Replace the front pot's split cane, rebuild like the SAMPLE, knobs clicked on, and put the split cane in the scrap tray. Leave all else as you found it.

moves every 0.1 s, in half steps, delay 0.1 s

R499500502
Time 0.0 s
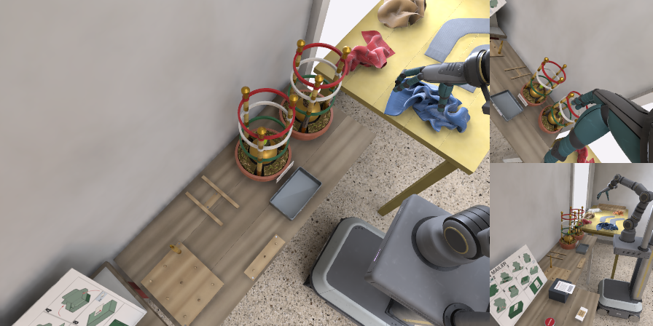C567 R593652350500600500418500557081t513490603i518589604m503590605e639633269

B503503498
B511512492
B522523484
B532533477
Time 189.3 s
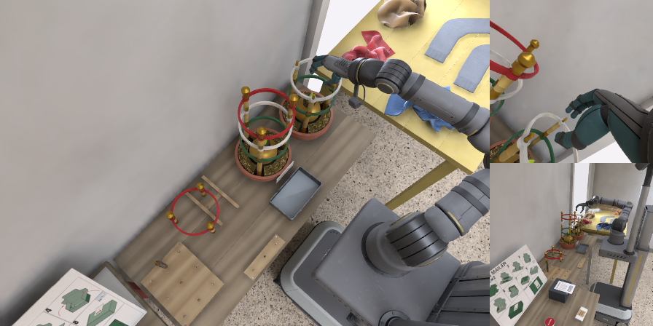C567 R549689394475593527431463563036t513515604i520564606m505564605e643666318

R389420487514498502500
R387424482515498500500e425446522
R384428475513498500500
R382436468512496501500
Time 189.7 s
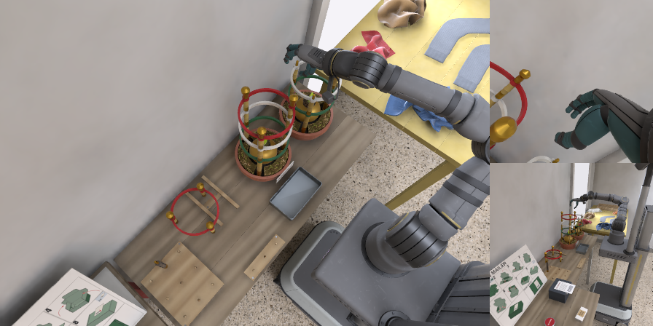C567 R530675392474590534431458559036t513515604i520564606m505564605e630655322

R382444462510496501500
R381458451510496501500
R381470443508496502500e417464499
R385488431506494502500e422470496
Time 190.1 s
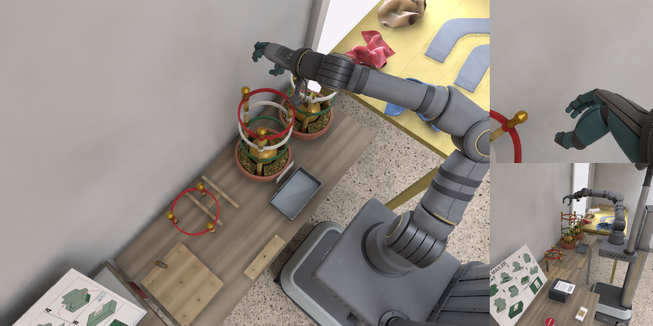C567 R509666384474588539430455555036t513515604i520564606m505564605e615647324

R391506423504494501500e427476493
R402526415e431478486
R412542410500496500500e436482483
R423556407e442484483
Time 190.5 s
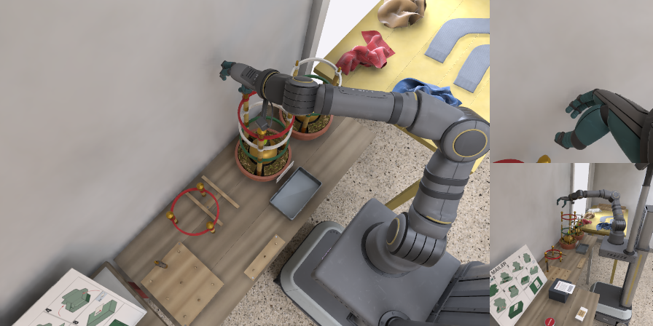C567 R490668370472587540428454552036t513515604i520564606m505564605e602642323

R434568406496498501500e446490486
R446578405496500501500e450494492
R454586407494500500500
R462592408494502500500
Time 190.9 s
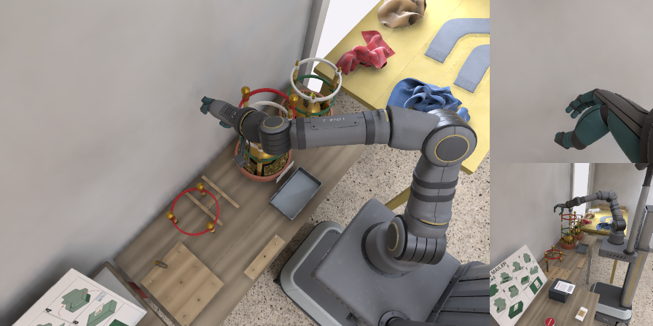C567 R479680353472588538428454552036t513515604i520564606m505564605e592640320

R470596410492502500500
R476598412492504500500
R481602415492504500500e442526514
R483604416492504500500e437534515
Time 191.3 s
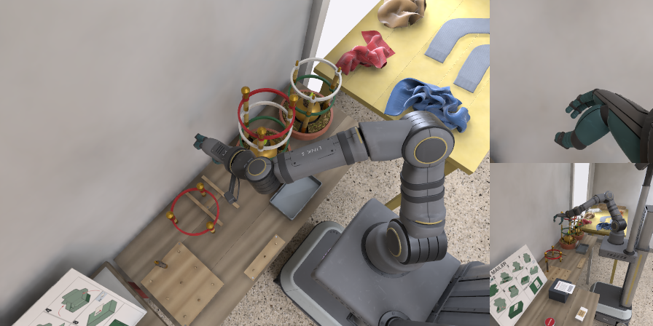C567 R474697337472590535429457555036t513515604i520564606m505564605e582641320

R487606417492504500500e433540516
R489606418492504500500
R490606418492504500500
R492608419492506500500
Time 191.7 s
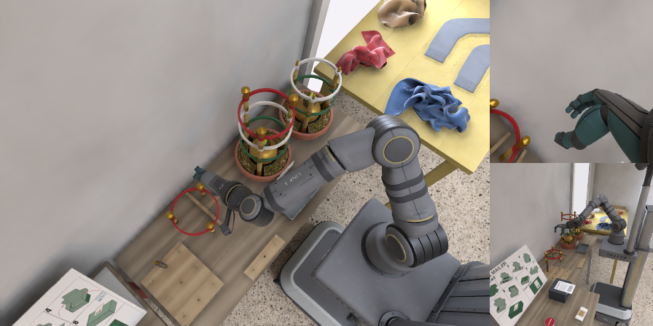C567 R471715322473591531430460559036t513515604i520564606m505564605e571648322

R496608422491506502500
R497600430491506502500
R499588439492504500500e440560493
R501570454
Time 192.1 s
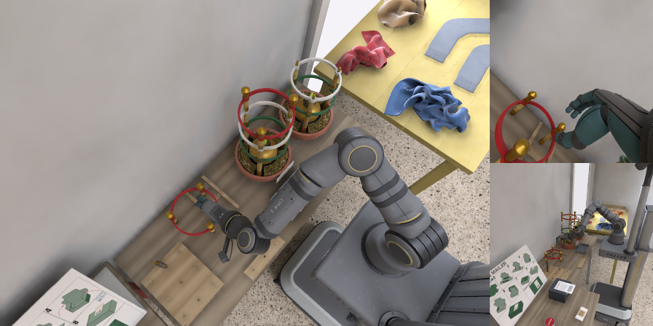C567 R470734309474593527433462564036t513515604i520564606m505564605e557657321

R501554469496502499500
R500530485
hold
R502502499
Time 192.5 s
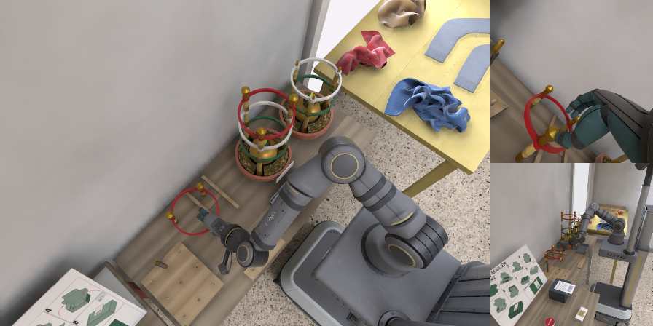C567 R470743303475593526433464565036t513515604i520564606m505564605e550665320

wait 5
R501498502
hold
hold
hold
R502532501498500501500
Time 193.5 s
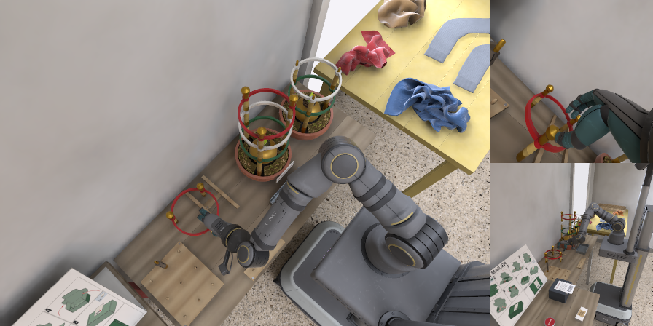C567 R471743303475593526433464565036t513515604i520564606m505564605e550665320

R502564501
R499580502
R499570502t500503500i500497500m500498500
R501550502t500504500i500498500m500499500
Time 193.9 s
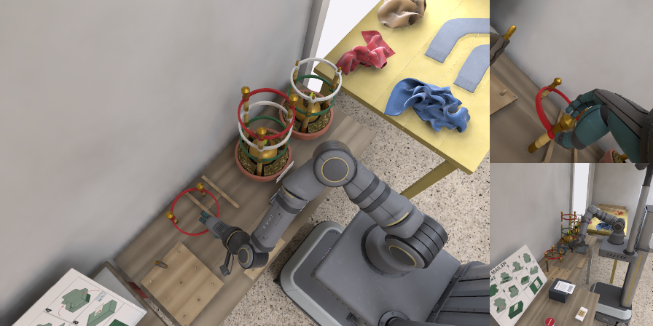C567 R470753303474593525433464566036t513515604i520564606m505564605e547670320

R502536501t501508499i500496499m500497499
Rt500501500i500499500m501500500
R502508501t500504500i500497500m500498500
Rt500498501i500500501m500499501
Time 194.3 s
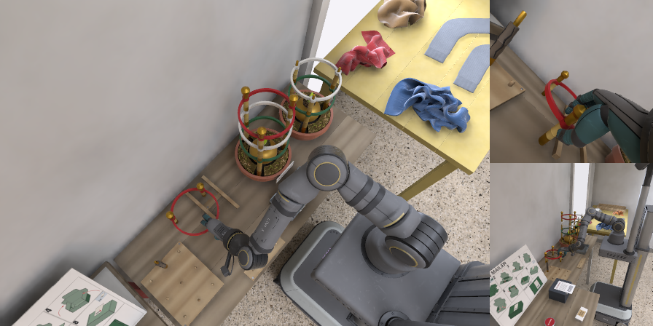C567 R471759303474593525433464566029t513520604i520561605m505562605e545674319

R502500501t500498500
Ri500501500
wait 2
Rt500503500i500496500m500497500
R499498502502500501500t500505500i500494500m500495500
Rm500495500
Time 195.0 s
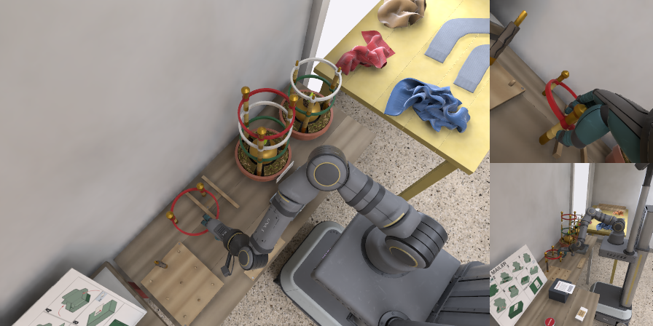C567 R471759303474593525433464566029t513518604i520560606m505560605e545674319

Rt500504500i500494500m500495500
Rt500504500i500494500m500495500
Ri500494500m500495500
Rt500499500i500499500m500495500
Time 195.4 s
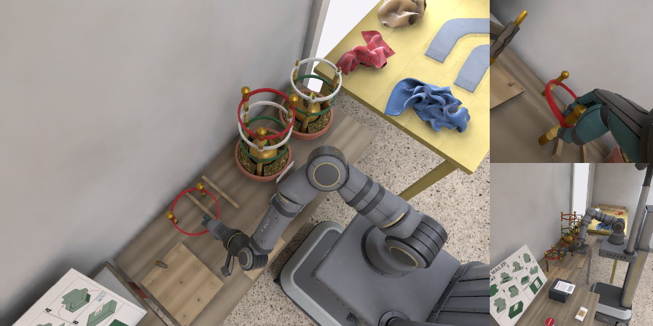C567 R470759303474593526433464565018t513523604i520553606m505554605e545675319

Rm500495500
Rt500502499i500497499m500499499
Rt501511498i499493498m500497498
Rt501517495i498490497m500494496
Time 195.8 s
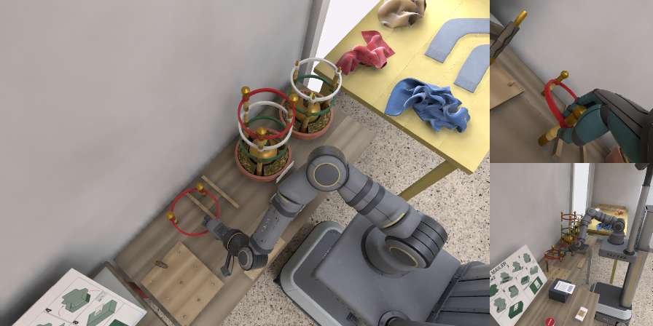C567 R470759304474593525434464565016t513522604i520551606m505551606e545674319

Rt501517495m500493497
hold
hold
hold
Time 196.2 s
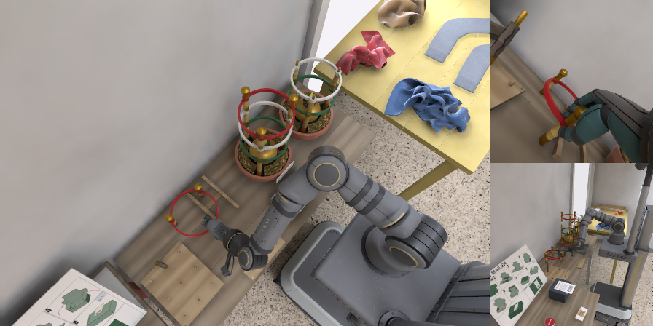C567 R471759303474593525433464565013t512525604i520550605m505550605e545674319

R500496500
R500490500
R500484500
R501482502
R501486502e505500506
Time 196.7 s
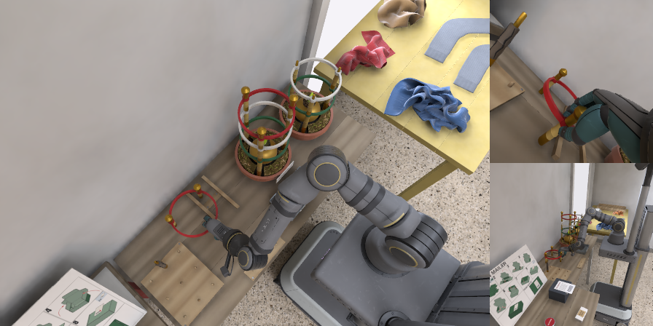C567 R470758303474593525433464565013t512525604i520550605m505550605e545674319

Re504504507
Rt503517495i499491497m499492496
Rt503519494i498490497m499491496
Rt504521492i498489496m499490495
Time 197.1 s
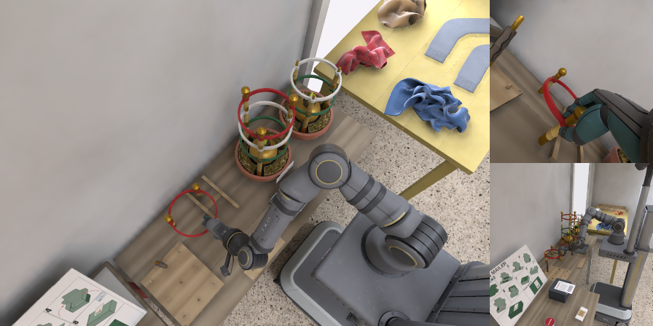C567 R470757303474593525433464565012t512525604i520550605m505550605e546674320

hold
R502496501
Rt503520493
R502494501
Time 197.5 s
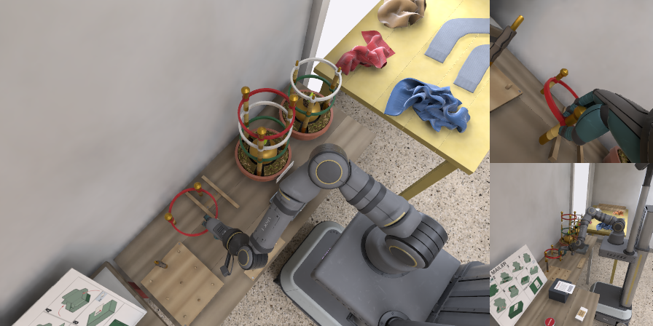C567 R470757303474593525433464565011t513526604i520549605m504550605e546674320

R501478502
R501458502
R504430501
R504410501499502502500
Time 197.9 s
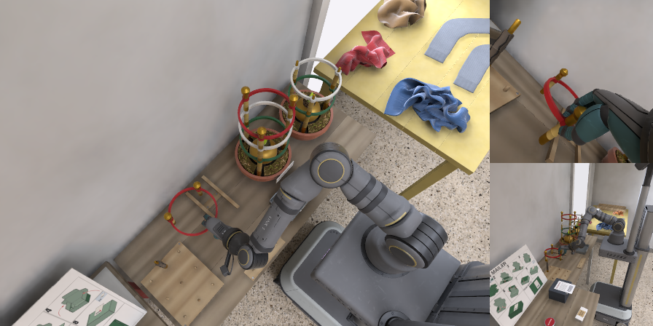C567 R471754304474593525433464565011t513525604i520549605m504549605e547672320

R508388500
R512372501500504500500
R518364503502506501500e558424494
R522362504502506501500e561430491
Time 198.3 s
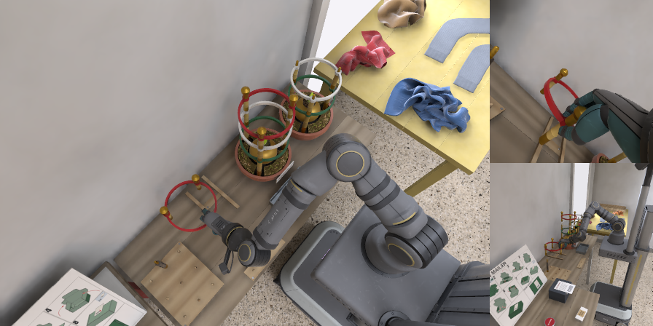C567 R472736304474593525434464566011t513525604i520549605m504549605e553660320

R526362505502508501500e565436490
R529362506500508500500e567438484
R533362509500510500500e568444482
R536364513500512500500e568450482
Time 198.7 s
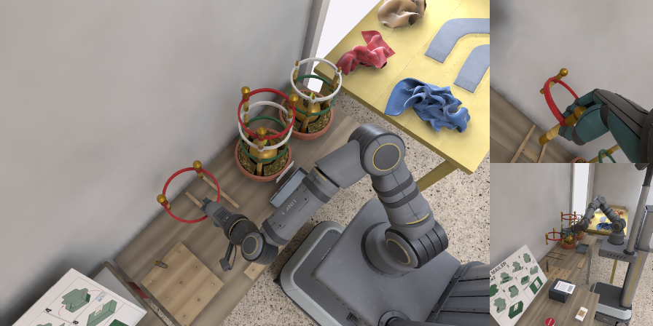C567 R476712304475593526437464569011t512525604i520549605m504549605e565648319

R541366516502514501500e567458484
R546368520502514501500e564466487
R550372527500516500500e562476495
R557374533500516500500e558484500
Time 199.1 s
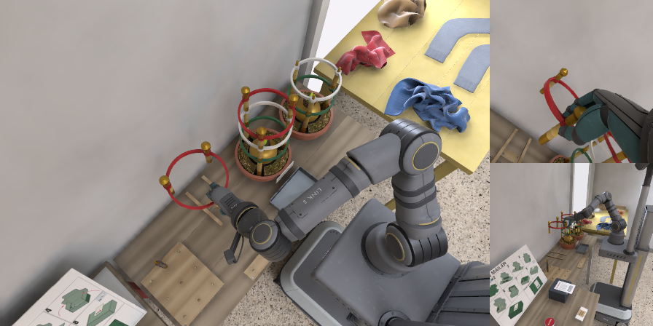C567 R482689307477593528442464573011t513525604i520549605m504549605e577640316

R563380541500518500500e557492506
R570386547502520501500
R574398559500520500500
R580408569500522500500
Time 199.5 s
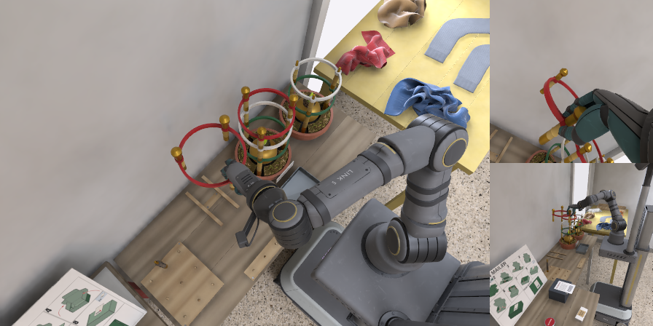C567 R493668313480593530450464579011t513525604i520549605m504549605e587638317

R587424580500524500500
R591438589502526501500
R593456596502526501500
R593470602502526501500e570516510
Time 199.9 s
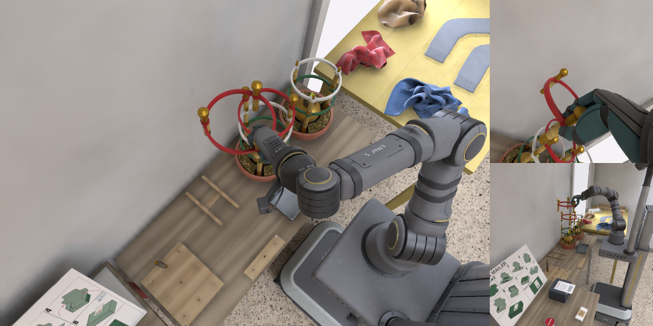C567 R507654325484593532460464585011t512525604i520549605m504549605e597640320

R590486605500528500500e569516506
R589498609501528498500
R585514610501530498500
R581528609502530501500
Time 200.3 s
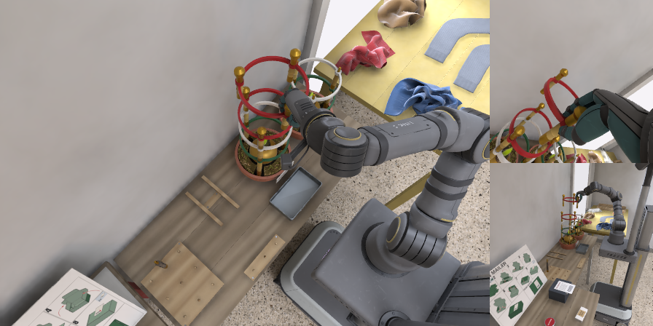C567 R523651343490593534474464590011t512525604i520549605m504549605e609643323

R575542607502532501500
R568554603502532501500
R560566601501534498500
R553576597500536500500
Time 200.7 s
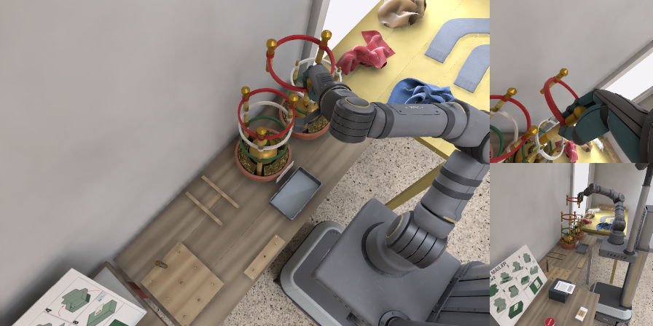C567 R537657362496593536491464593011t512525604i520549605m504549605e618648324

R546586593500536500500e504516514
R538590586502536501500e495516517
R528590575502532501500e486514521
R521584562502528499500e482510520
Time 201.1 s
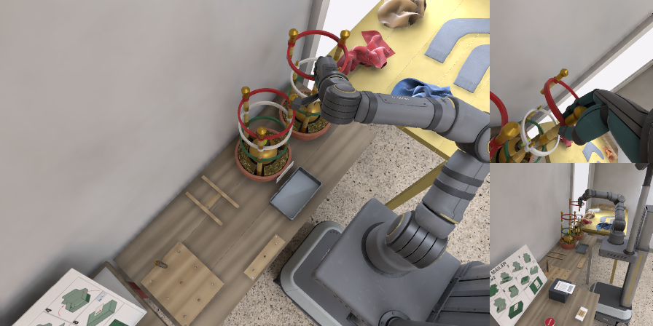C567 R545672379504594535511465593011t513525604i520549605m504549605e620651326

R514568546502522501500e482510520
R508552531502516501500
R504530516
hold
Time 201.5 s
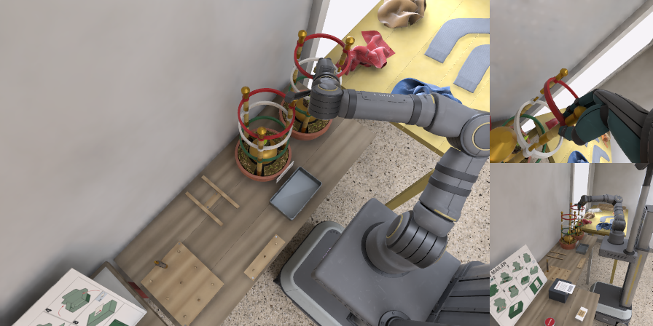C567 R549685388509593534525464590011t513525604i520549605m504549605e617653329

hold
hold
R498500499501500498500
hold
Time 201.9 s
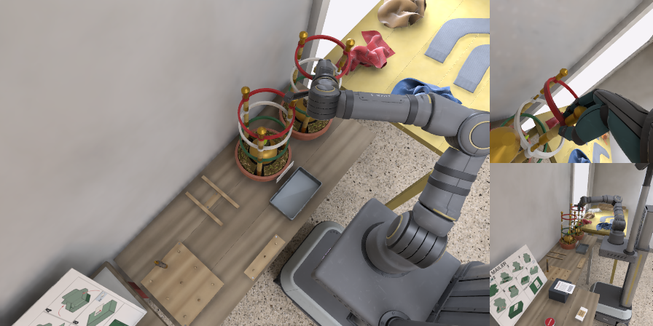C567 R549687389509593535526464590011t513525604i520549605m504549605e617653330

hold
hold
hold
R500502500
R501508498500498500500
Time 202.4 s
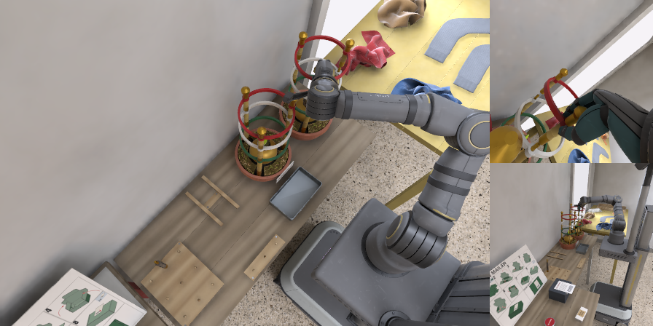C567 R549687389510593534526464590011t513525604i520549605m504549605e616653330

R501514498
R501516498
R500514500
R500512500
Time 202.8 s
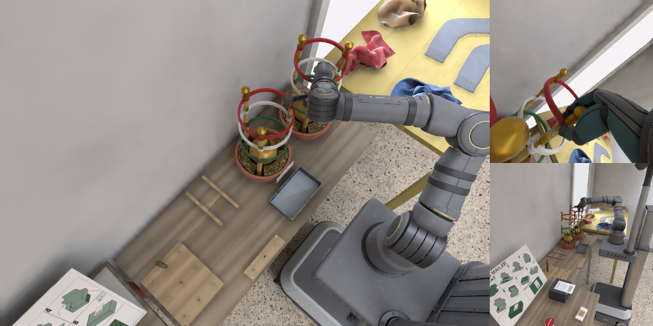C567 R549689389510593534525464590011t513525604i520549605m504549605e617653330

R500508500
hold
hold
hold
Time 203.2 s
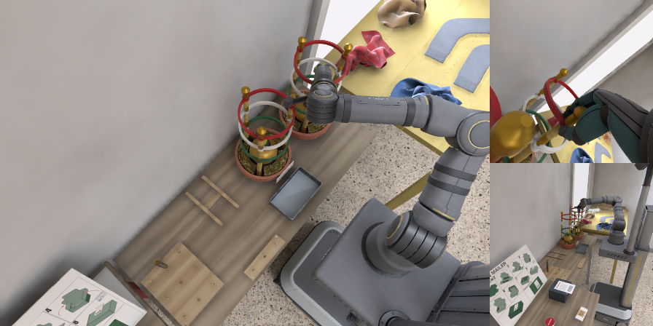C567 R549691388510593534525464590011t513525604i520549605m504549605e617654330

R500504500
R500510500
R500514500
R498514501
hold
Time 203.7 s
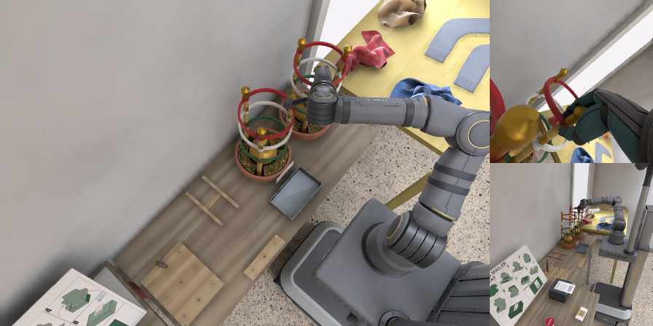C567 R549693388510593534525464590011t513525604i520549605m504549605e617654330

R500504500
hold
R500500500
hold
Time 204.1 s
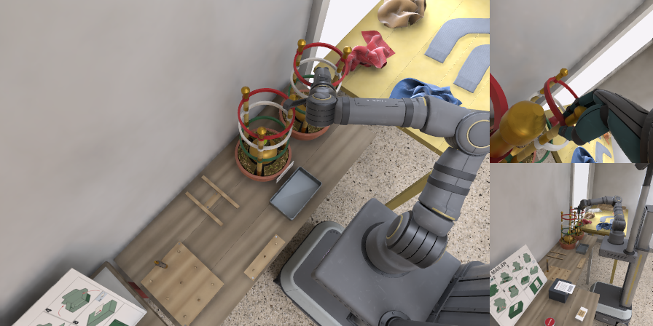C567 R549694388510593534525464590011t513526604i520549605m504549605e617654331

Rt502516495i498492497m500494497
Rt501505499i499497499m500498499
Rt500499500i500501500m500501500
Rt500499500i500501500m500501500
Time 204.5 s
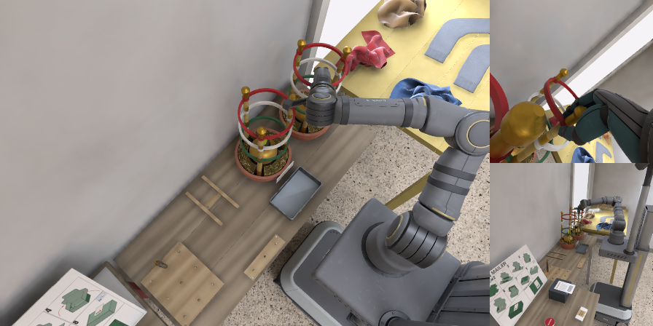C567 R549694388510593534525464590013t512525604i520550605m504550605e617654331

Rt500499500i500502500m500502500
Rt500498500i500502500m500502500
Rt501495500i500507500m500506500
Rt501489499i500514499m500513499
Rt501492500i500512500m501510500
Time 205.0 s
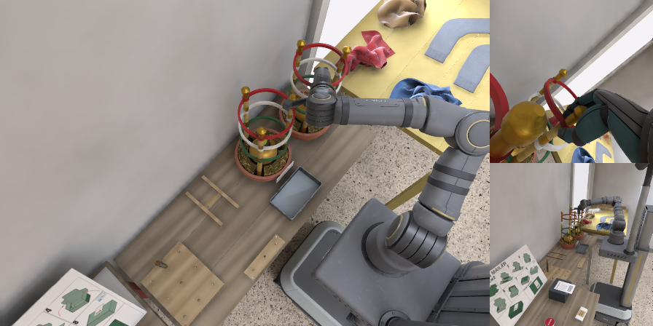C567 R549694388510593534525464590019t512522604i520553606m504554605e617654331

Rt500496500i500507500
Ri500501500
hold
R500498500
R500484500
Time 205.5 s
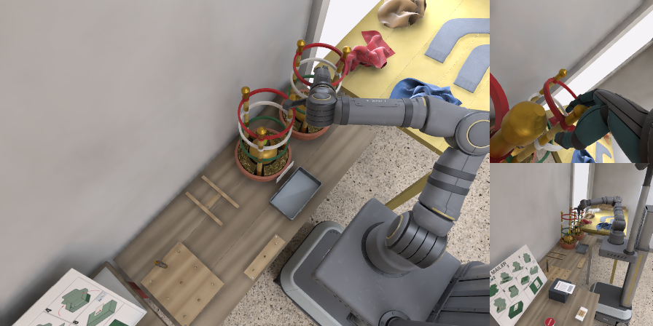C567 R549694388510593535525464590036t513515604i520564605m505563605e617654331

R500464500
R496438493500498500500e501490490
R492418483500494500500e500484485
R482404461500488500500e501480482
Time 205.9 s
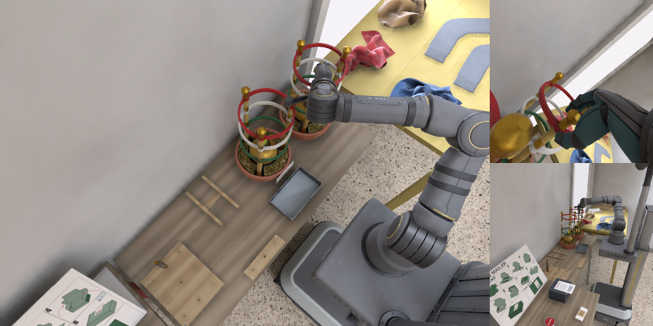C567 R549689388510593535525464590036t513515604i520564605m505564605e617653329

R474400438501482498500t500503500i500497500m500497500e500476477
R464410415501474498500i499499500m500499500e501474475
R458424400499470496500t500510499i499495500m500495499e500466463
R453442390499468498500t499500500i499500500m500499500e497468466
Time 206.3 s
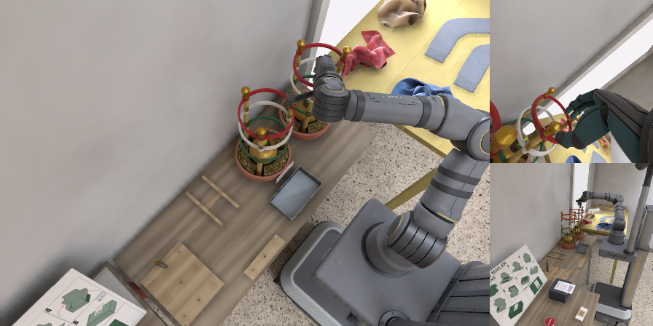C567 R545672379507593536516464592033t513517604i520562605m505562605e617649326

R446458384499466498500t500507499i500496499m500496499
R445472382499464498500t500498500i500499500m500500501
R443484381497464497500
R441494379497464497500t500497501
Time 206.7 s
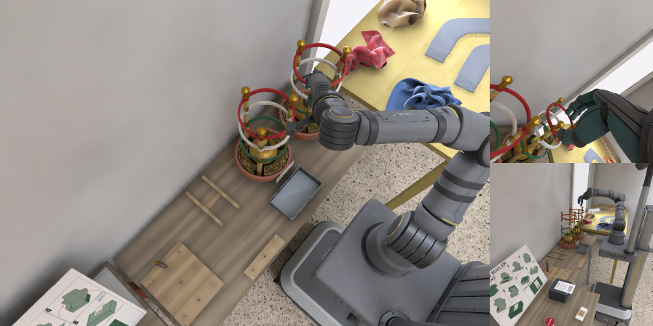C567 R536663359501593536496464593025t513522604i520559605m505559605e616645321

R440504378497466497500
R439512380496466499500
R438520382494466498500
R437528386492466498500
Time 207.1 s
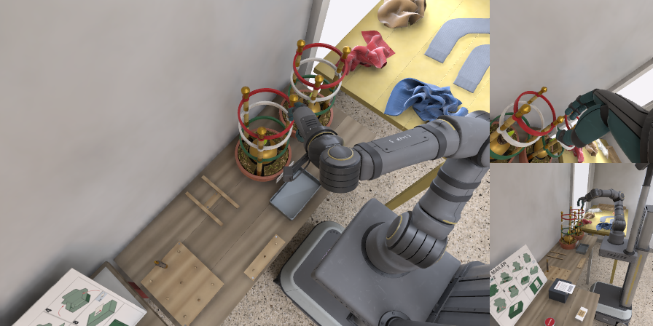C567 R526663337495594535476465591028t513519605i520559605m505560606e611642320

R435536387492468498500
R431542393492468498500e438484490
R430548396493468496500e435484487
R429552400493466496500
